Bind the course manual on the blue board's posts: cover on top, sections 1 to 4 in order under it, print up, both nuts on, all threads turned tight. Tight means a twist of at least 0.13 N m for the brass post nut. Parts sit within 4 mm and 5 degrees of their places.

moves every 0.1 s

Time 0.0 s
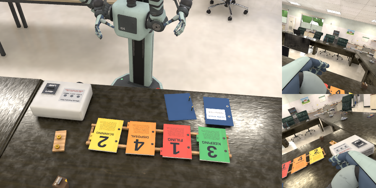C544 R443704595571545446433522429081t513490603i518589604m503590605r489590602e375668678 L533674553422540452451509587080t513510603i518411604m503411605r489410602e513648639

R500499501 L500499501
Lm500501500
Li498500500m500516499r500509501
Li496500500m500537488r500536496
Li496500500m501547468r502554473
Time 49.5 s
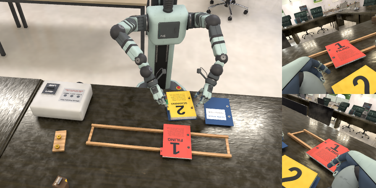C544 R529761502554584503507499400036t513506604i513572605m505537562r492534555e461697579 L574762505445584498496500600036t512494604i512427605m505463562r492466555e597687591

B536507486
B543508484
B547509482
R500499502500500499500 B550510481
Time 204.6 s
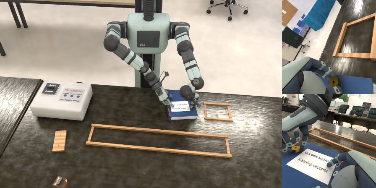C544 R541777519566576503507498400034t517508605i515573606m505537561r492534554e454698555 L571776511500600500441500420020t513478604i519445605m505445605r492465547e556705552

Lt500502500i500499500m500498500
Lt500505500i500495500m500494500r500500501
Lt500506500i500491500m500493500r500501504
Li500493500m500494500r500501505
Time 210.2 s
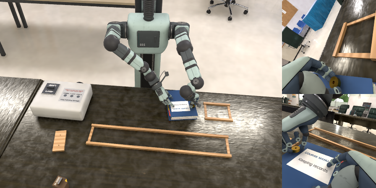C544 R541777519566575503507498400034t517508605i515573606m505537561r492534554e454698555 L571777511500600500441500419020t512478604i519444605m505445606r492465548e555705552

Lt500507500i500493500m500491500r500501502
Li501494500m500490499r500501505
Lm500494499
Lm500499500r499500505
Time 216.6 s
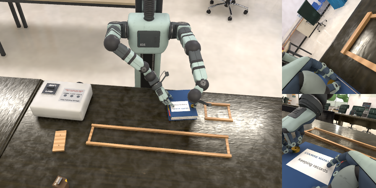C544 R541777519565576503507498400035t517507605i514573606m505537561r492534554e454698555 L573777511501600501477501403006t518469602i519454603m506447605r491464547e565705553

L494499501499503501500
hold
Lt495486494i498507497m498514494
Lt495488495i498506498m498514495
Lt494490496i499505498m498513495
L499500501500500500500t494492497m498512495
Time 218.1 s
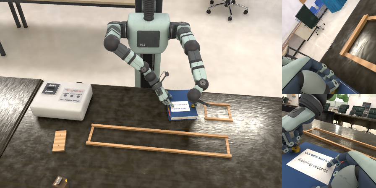C544 R541777519565576503507498400034t517508605i514573606m505537561r492534554e454698555 L574777512501600502472502404000t519465602i519456604m505451605r491464547e564705552

hold
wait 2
L496500500499498501500t496494497i500502499m500507497
L492499499498497501500t495505500i501494501m500499499r500501503
L490499498498497501500t494517502i501485501m500489500r500500505
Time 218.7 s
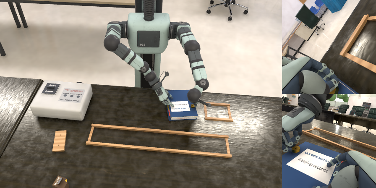C544 R541777519565576503506498400034t517508605i514573606m505537561r492534554e454698555 L574777512501600501473501404000t520463601i519453604m506451605r491464548e564704553

Lt493523503i501484501m500486500r500502507
Lt490527505i500487501m500487500r500502506
Lt490522502m500493500
Lt497507500m500498500
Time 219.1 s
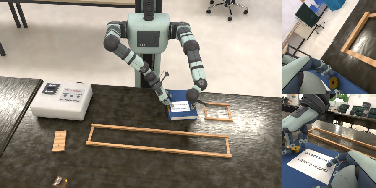C544 R541777519566575503507498400034t517508605i515573606m505537561r492534554e454698555 L572777511500600500474500403038t512487604i520437606m506436605r491466555e564704552

Lt500499500
Lt502495500
hold
hold
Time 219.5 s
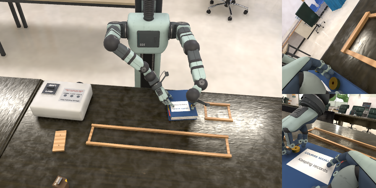C544 R541777519565576503507498400034t517508605i515573606m505537561r492534554e454698555 L572777511500600500475500403036t513485604i520436606m506436605r491467556e564704552

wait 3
L500501501
L499501501500498500500
L499500501500488500500
L500500501500476501500
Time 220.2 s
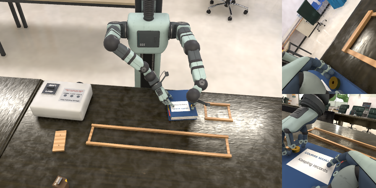C544 R541777519566575503507498400034t517508605i515573606m505537561r492534554e454698555 L571777511501600500482500402036t513485604i520436606m506436605r491467556e565704553

L501500502500464501500
L501500502500455500500
L500499502500451500500
L500500501499450500500
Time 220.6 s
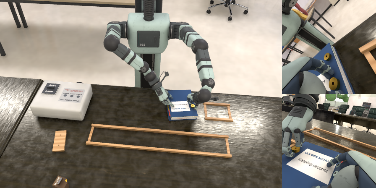C544 R541777519565576503507498400034t517508605i515573606m505537561r492534554e454698555 L571777512500600500542500409036t513485604i520436606m506436605r491467556e577703555

L499499501499450500500
L499499501500450501500
L499499501500450501500
L499500500500452501500
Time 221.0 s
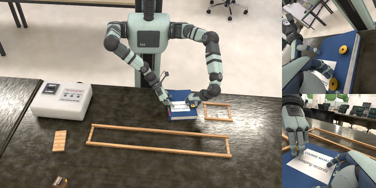C544 R541777519565576503507498400034t517508605i515573606m505537561r492534554e454698555 L571777512500600500593500462036t513485604i520436606m506436605r491467556e592695564

L499500500499459500500
L500500500499469500500
L500499500500484500500
L500499500500495500500
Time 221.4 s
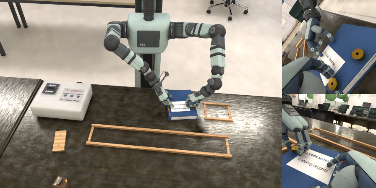C544 R541777519565576503507498400034t517508605i515573606m505537561r492534554e454698555 L571777512500600500600500507036t513485604i520436606m506436605r491467556e600690571

L499500500
hold
hold
L500500500
L500501499i500503499m500501500
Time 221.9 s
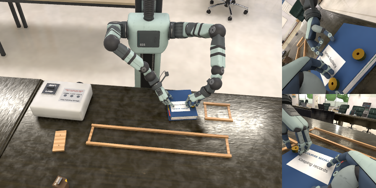C544 R541777519565576503507498400034t517508605i515573606m505537561r492534554e454698555 L571777512500600500600500508036t513485604i520436606m506436605r491467556e600690571

Lt500496500i500507499m500505500
Lt500492500i500510499m500508500
Lt500490500i500511500m500510500
Lt500490500i500504500m500510500
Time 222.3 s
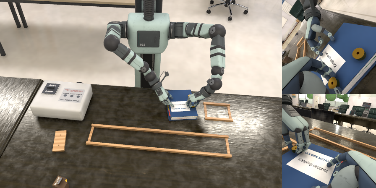C544 R541777519565576503507498400034t517508605i515573606m505537561r492534554e454698555 L571777512500600500600500507018t513477604i520447605m506445605r491467556e600691571

Lt500492500i500503500m500505500
Lt500497499m499502499
Lt501489496i499506498m499506497r500500498
Lt502480492i498510496m499510494
Lt502478492m499511495r500500497
Lt502478492i498511497m500512495
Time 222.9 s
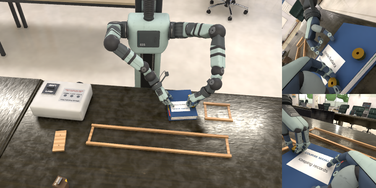C544 R541777519565576503507498400034t517508605i515573606m505537561r492534554e454698555 L571777512500600500600500507015t513475604i520449604m505446605r491467553e600691571

L500499500500506500500r500500498
L500499500500512500500m500512495r500500498
L500500500500519500500r500500498
L500500500500524500500
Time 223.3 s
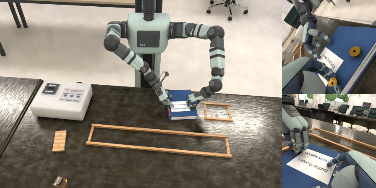C544 R541777519565576503507498400034t517508605i515573606m505537561r492534554e454698555 L571777512500600500600500491014t515475604i519449605m506447605r491466551e598692568

L500500501500526500500i499511495r500499498
L500500501500526500500t497479492r500499498
L500500501500527500500
L500500500500526500500
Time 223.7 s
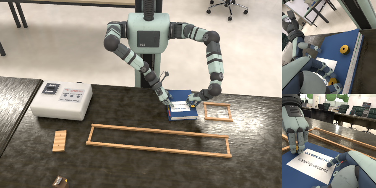C544 R541777519565576503507498400034t517508605i515573606m505537561r492534554e454698555 L571777512500600500589500454012t518474604i521451604m505448605r491466549e591697562

L500500500500522499500t494479492i498509498r500499499
L500500500500516499500
L499499498500509500500t492482492i498506498r500499499
hold
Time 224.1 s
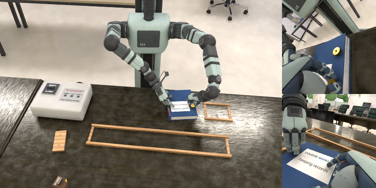C544 R541777519565576503507498400034t517508605i514573606m505537561r492534554e454698555 L572777512500600501575500434009t519472603i520452605m506447605r491465548e586700559

Lt491483493i498506497r500499499
hold
hold
L498499498499506500500t490483493m499512495
L498499498499512500500
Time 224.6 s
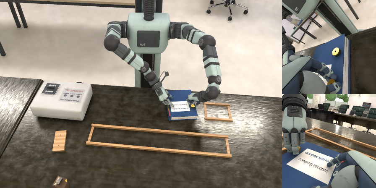C544 R541777519565576503507498400034t517508605i514573606m505537561r492534554e454698555 L572777513500600501572500431009t518472603i519452604m505447605r491464547e585700558

L498499497499518500500
L497499497499523500500t489484493e481507492
L497499498499526500500t498481492i499508497m500513495
L496499498499526500500
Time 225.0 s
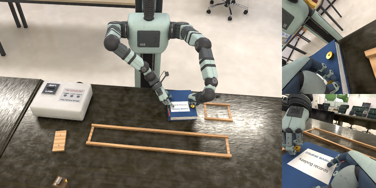C544 R540777519565576502506498400034t517508605i514574606m505537561r492534554e454698555 L573777512500600500548500412001t517467602i518457602m505448605r491464547e579703556

L496500498500526500500
L496499498500526500500t496488495i500505499m499512495
L496499498499521500500t496490496
L497499498499516500500m499510496
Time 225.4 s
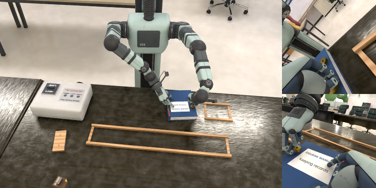C544 R540777519565576502506498400034t517508605i514574606m505537561r492534554e454698555 L572777512500600501514501401000t522461600i520456604m505451604r491464547e572705553

L497499498499509500500t493494498i499506498m500509497
Lt492498500i499505499m500507498
Lt492502501i499504499m500505498
Lt491504502i499503499m500504499
Lt491506502i499502499m500503499r500501501
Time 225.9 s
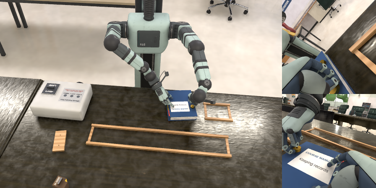C544 R540777519565576502506498400034t517509605i514574606m505537561r492534554e454698555 L572777512500600501505501400000t522462601i520454605m506451606r491464547e570705553

Lt491506502r500501502
L499500500500500500500t491507502i500501499m500502499r500501503
Lr500501503
Lt492506502
hold
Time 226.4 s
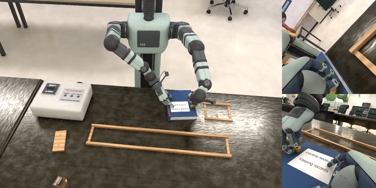C544 R540777519565576502506498400034t517509605i514574606m505537561r492534554e454698555 L573777512501600501505501400000t521464602i520454605m506451605r491465551e570705553

Lr500500501
L497500498t492508503i500498501m500499500r500500502
L496500497499499501500t492514503i500491501m500492500r500501503
L495500498t492519503i501486501m500487500r500501504
L495500498t491521503i500486500m500488500
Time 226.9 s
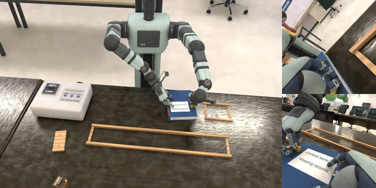C544 R540777519565576502506498400035t517509605i514575606m505537561r492534554e454698555 L573777512500600501506501400012t521467602i521443606m506442605r491466554e571705553

Lt490524503
Lt488524502
Lt488525501
Lt487525500
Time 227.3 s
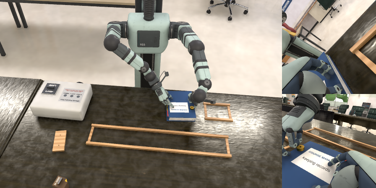C544 R540777519565576503506498400035t517510605i514578605m505537561r492534554e454698555 L572777512500600501506501400027t517477603i520437606m506437605r491466555e571705553

Lt487525499
Lt487523499
Lt495506499
Lt505490501
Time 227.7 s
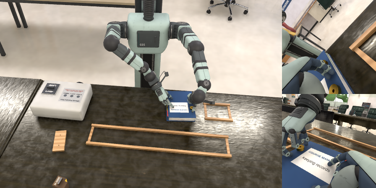C544 R540777518565576502506498400035t518509605i514577605m505537561r492534554e454698555 L571777511500600500505500400049t505499603i520437606m506437605r491466555e570705553

Lt507486502
Lt506488501
hold
Lt503494500
Lt503493500
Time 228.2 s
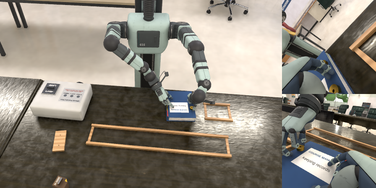C544 R540777518565576502506498400035t518509605i514577605m505537561r492534554e454698555 L571777511500600500506500400039t511489605i520437606m506437605r491466555e570705553

hold
Lt501493499
L497499500t499494499
L494499499499499500500t499494499
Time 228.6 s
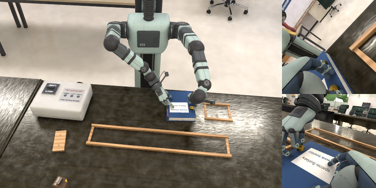C544 R540777518565576502506498400035t518509605i514577605m505537561r492534554e454698555 L571777511500600500506500400036t515485605i520437606m506437605r491466555e570705553

L495499499499491500500
L497499501500479500500t496495499
L498499502500465501500t494495499
L499499502500454501500
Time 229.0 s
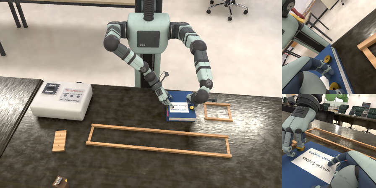C544 R540777518565576503506498400035t517509605i514577605m505537561r492534554e454698555 L570777511500600500535500406035t514484604i520437606m506437605r491466555e575704554

L499499502500449500500t496495499
L499499502500447500500
L499499502500446500500t499497500
L499499501500448501500t500498500
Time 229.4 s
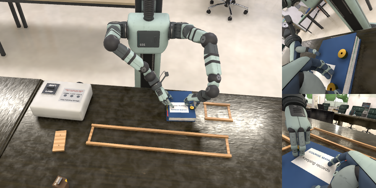C544 R540777518565576502506498400035t517509605i514577605m505537561r492534554e454698555 L570777511501600500590499456031t510481604i520437606m506437605r491466555e590696562

L499499500499456501500t502503501
L500500500499466500500
L499500500500480500500
L499500500500492500500t501502500
